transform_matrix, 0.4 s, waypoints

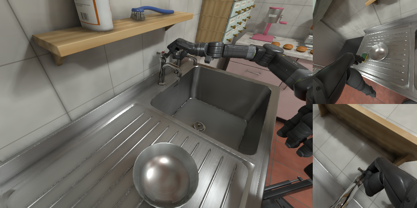R 551 -612 1070, 70 -31 -65, 62 -19 76, 0, tips 21 44 80, 17 49 125, 6 44 74, -10 40 66, -22 39 60. L 437 -22 1184, 0 0 -100, -100 0 0, 96, tips 15 12 123, 21 -106 124, 4 -106 125, -13 -107 122, -28 -104 102. Camera 709 81 1347, -11 -76 -65, -99 13 2
right matrix: 0.360 0.619 0.697 0.551 0.931 -0.190 -0.312 -0.612 -0.060 0.762 -0.645 1.070; gripper: 0.000; thumb: 0.021 0.044 0.080; index: 0.017 0.049 0.125; middle: 0.006 0.044 0.074; ring: -0.010 0.040 0.066; little: -0.022 0.039 0.060
left matrix: 0.000 -1.000 0.000 0.437 -1.000 0.000 0.000 -0.022 0.000 0.000 -1.000 1.184; gripper: 0.096; thumb: 0.015 0.012 0.123; index: 0.021 -0.106 0.124; middle: 0.004 -0.106 0.125; ring: -0.013 -0.107 0.122; little: -0.028 -0.104 0.102

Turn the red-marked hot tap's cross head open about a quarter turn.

right matrix: 0.362 0.619 0.697 0.548 0.930 -0.192 -0.313 -0.642 -0.060 0.761 -0.645 1.071; index: 0.017 0.046 0.124; middle: 0.006 0.044 0.075
left matrix: 0.001 -1.000 -0.001 0.436 -1.000 -0.001 0.001 -0.023 -0.001 0.001 -1.000 1.184
